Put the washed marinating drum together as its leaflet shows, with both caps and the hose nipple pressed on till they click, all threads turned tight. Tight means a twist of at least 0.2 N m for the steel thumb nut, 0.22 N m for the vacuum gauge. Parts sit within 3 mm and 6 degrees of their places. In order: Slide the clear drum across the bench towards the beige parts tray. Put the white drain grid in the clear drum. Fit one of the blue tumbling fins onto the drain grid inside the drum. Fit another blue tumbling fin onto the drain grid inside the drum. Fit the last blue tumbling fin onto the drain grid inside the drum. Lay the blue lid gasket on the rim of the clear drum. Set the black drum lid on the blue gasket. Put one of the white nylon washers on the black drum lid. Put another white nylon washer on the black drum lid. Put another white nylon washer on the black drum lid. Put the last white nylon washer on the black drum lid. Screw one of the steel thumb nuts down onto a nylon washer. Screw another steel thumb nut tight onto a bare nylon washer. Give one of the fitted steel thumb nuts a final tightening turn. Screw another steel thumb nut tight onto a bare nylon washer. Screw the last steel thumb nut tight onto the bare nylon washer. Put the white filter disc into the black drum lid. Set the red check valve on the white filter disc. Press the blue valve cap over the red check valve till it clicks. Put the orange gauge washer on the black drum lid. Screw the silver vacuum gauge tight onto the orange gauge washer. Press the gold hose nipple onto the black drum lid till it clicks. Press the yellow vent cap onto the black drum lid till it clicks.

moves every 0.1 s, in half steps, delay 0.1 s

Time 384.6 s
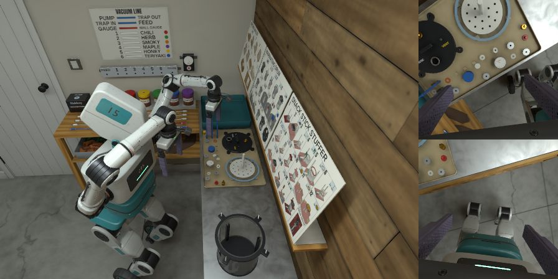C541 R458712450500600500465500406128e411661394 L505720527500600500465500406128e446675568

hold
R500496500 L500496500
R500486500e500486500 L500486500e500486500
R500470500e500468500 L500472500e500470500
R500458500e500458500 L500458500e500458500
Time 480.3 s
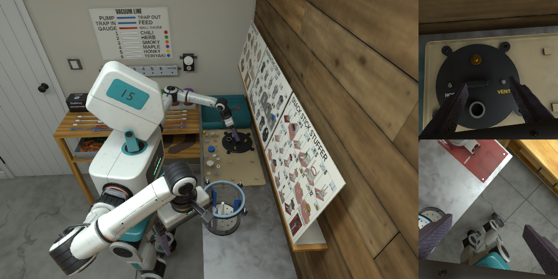C541 R483680345500600500419500441128e421648321 L543769566540592502510497401074e442697576

L508506519
hold
L502500499502500499500
hold
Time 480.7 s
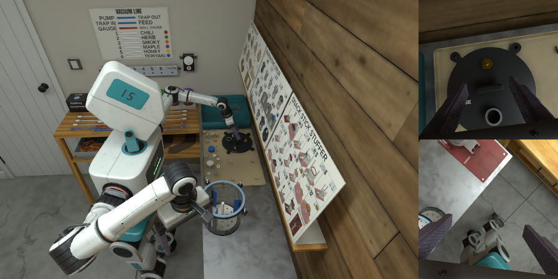C541 R483680345500600500419500441128e421648321 L545771571542591502505500400074e443697576

hold
L500518500500498500500
L500538500
L500544500
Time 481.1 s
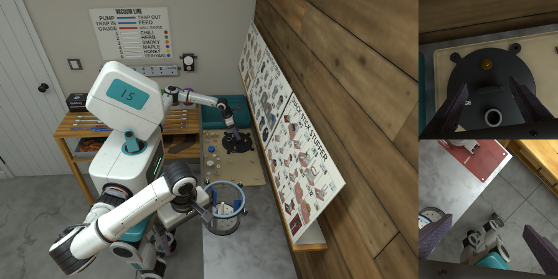C541 R483680345500600500419500441128e421648321 L545772571542591503505501400074e443698576

L500540500
L498534501
L498526501
L500514500
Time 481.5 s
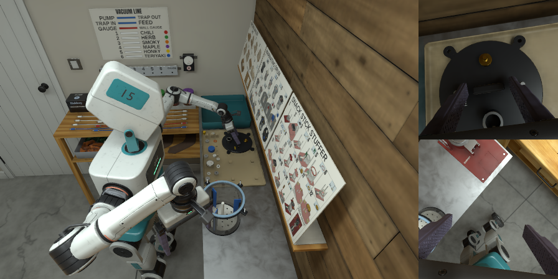C541 R483680345500600500419500441128e421648321 L545781571542591503506501400074e445698575

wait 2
L500500500500500500460
L500500500500500500460
L500500500500500500460
hold
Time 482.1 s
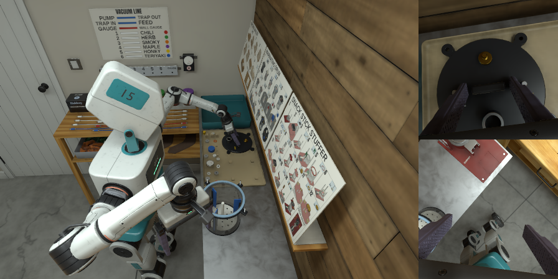C541 R483680345500600500419500441128e421648321 L545783571542591503506501400074e446698575

L500500500500500500460
L500500500500500500490
L500500500500500500490
L500500500500500500490
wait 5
L499470496
L498440487
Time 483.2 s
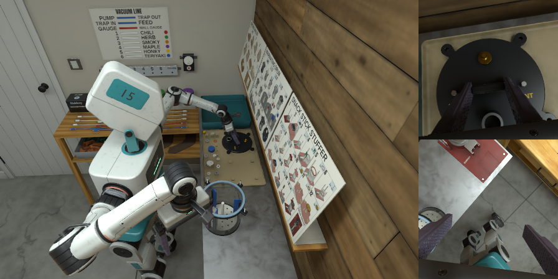C541 R483680345500600500419500441128e421648321 L545783571542591503506501400055e446698575

L495426462
L487430436
L485438415499500498500
L482446405
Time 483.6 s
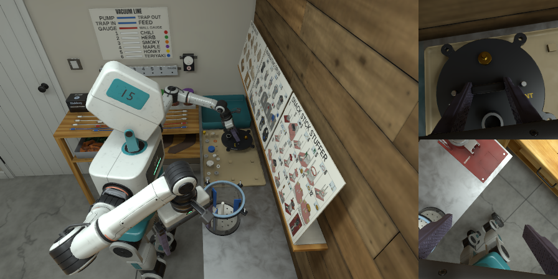C541 R483680345500600500419500441128e421648321 L543770563542591503506501400055e442698576

L481450401
L481452401
L480452402
L480452402
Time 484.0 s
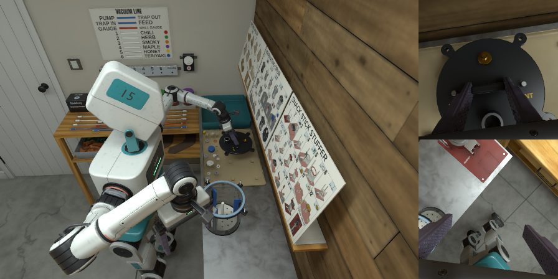C541 R483680345500600500419500441128e421648321 L539759542542591503506501400055e445696575

L480452399
L480452399e551472482
L480452402e555466478
L480452402e559464473
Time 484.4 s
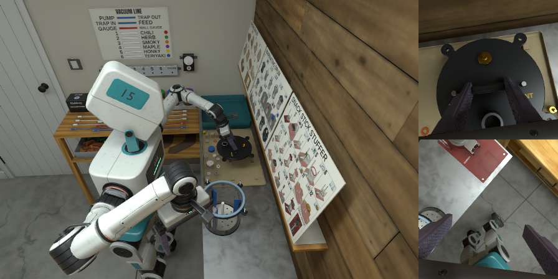C541 R484680345500600500419500441128e421647321 L535749520542591503506500400055e454692572

L479454400500502500500e567462463
L480454402e568458454
L480458402e566456448
L480460399e567454438
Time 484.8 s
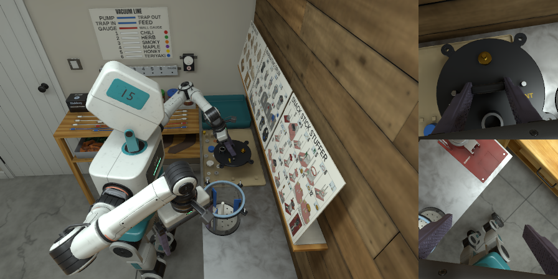C541 R484680345500600500419500441128e421648321 L530739498542591503506501400055e469684564

L479464397e564452431
L479468397e560454421
L478476396e555458415
L478482396499502498500e549464409
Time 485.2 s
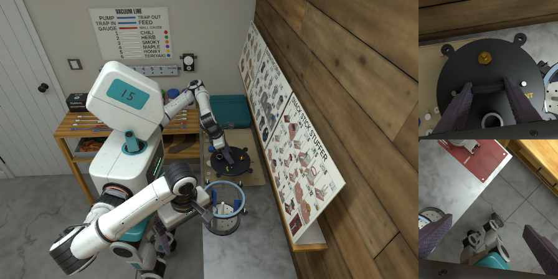C541 R484680345500600500419500441128e421648321 L525731476542591503506501400055e484673548

L478488393e544470406
L477494394e537474400
L479496405498502501500e528480407
L483496417e518486421
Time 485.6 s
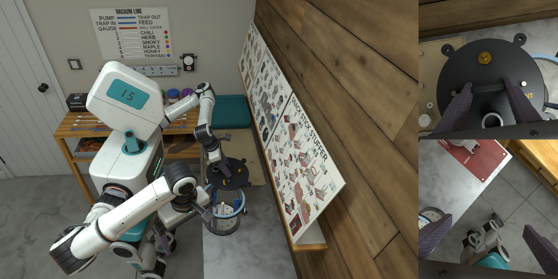C541 R484680345500600500419500441128e421648321 L520729453542591503505501400055e494666525

L486498439
L490498458
L495496479
hold
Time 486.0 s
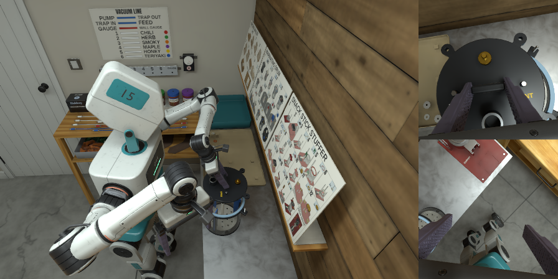C541 R483680345500600500419500441128e421648321 L517729438542591502505501400055e497664511

hold
hold
hold
L496502483
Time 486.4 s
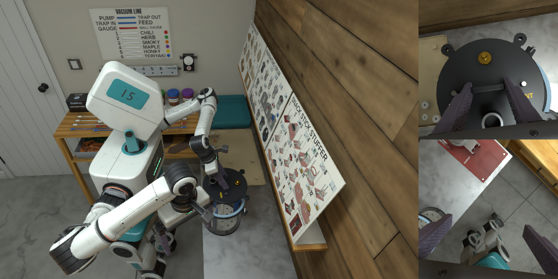C541 R484680345500600500419500441128e421648321 L517729437542591502504500400055e497664511

L493506469
L490508461500500497500
L492508464
L494512477500500500500
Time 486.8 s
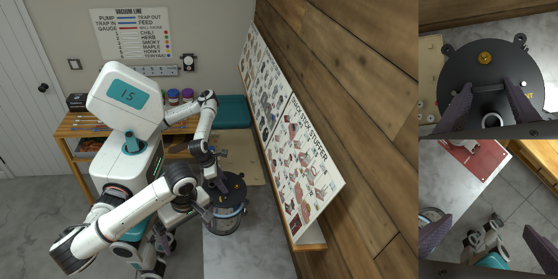C541 R484680345500600500419500441128e421648321 L516730432542591502505500400055e498664504

L498514490
L498508497
hold
hold
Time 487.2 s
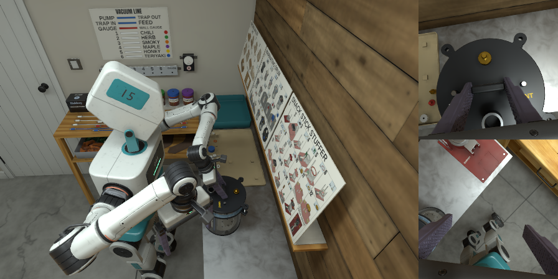C541 R484680345500600500419500441128e421648321 L515733428542591503505501400055e499665501

hold
L500498500
L500502500
L500506500
L500508500
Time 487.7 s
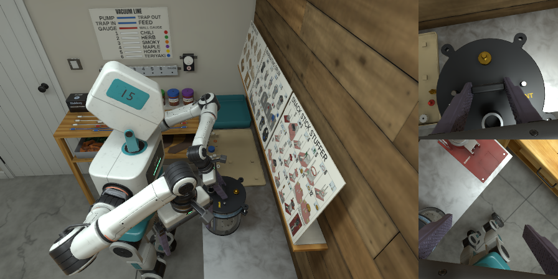C541 R483680345500600500419500441128e421648321 L515734428542591502505500400055e499665501

L498508501
L498508501
L500508500
L500506500
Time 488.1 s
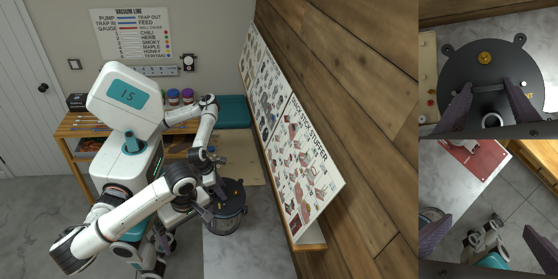C541 R483680345500600500419500441128e421648321 L515736428542591502505500400055e499666501

L500506500
L500508500
L500508500
L500508500
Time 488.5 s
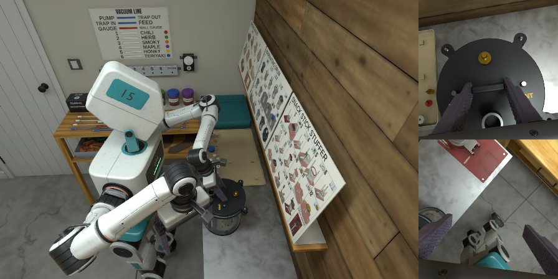C541 R483680345500600500419500441128e421648321 L515738428542591502505500400055e500667500

L500508500
L498508501
L498506501
L500498500
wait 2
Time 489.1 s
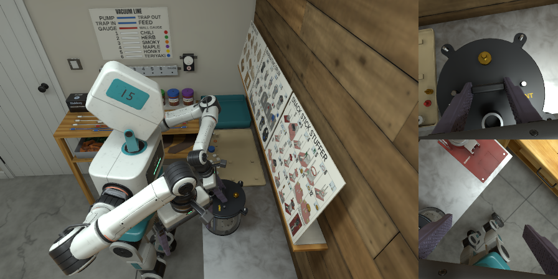C541 R483680345500600500419500441128e421648321 L515740428542591503505501400055e500668500

hold
hold
hold
L498498501500500500514
L500500500
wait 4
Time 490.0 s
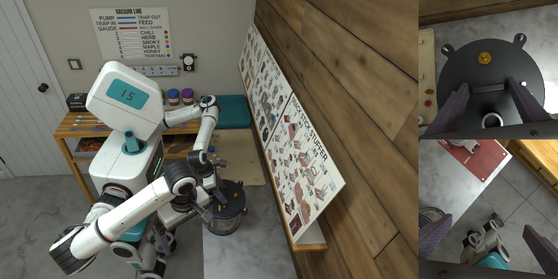C541 R483680345500600500419500441128e421648321 L515740428542591503505501400069e500668500

L498472501
L498442504500500500461
L494430516498496501500
L491432536496492505500
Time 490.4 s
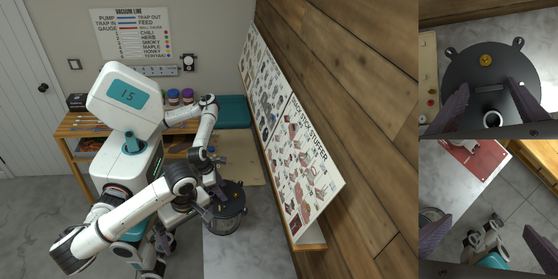C541 R483680345500600500419500441128e421648321 L515734429542591502505500400069e499665501

L486452564495488511500
L481478587493484515500
L476508595493482517500
L475532593494482516500
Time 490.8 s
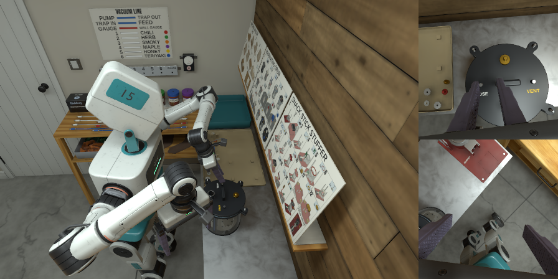C541 R483680345500600500419500441128e421648321 L512723442536593502514497401030e496663515

L479552588496482515500e480536590
L480562583496482515500e477540585
L479568578496484515500e473546580
L481572574496486512500
